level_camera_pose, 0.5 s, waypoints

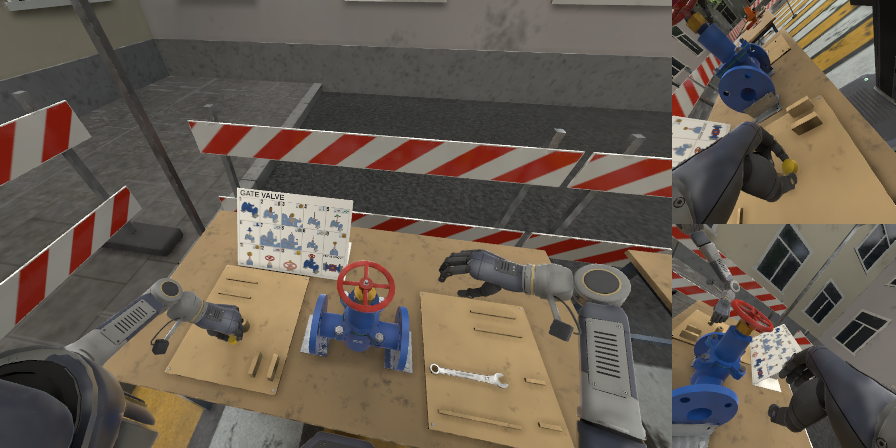R 272 516 323, -38 89 24, -76 -45 47, 40, tips 15 19 125, 21 74 125, 4 74 125, -12 75 122, -27 77 109. L -299 755 296, 0 100 0, -100 0 0, 8, tips 15 -30 124, 15 -62 125, 7 -44 68, -10 -41 61, -21 -40 55. Base. Camera 1539, 0 70 71, 100 0 0
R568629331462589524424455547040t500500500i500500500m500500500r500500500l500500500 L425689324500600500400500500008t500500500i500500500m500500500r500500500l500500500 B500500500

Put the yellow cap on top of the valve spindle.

Rt500500501 L454652325500600500404500473000t500494498i501505499l500501500
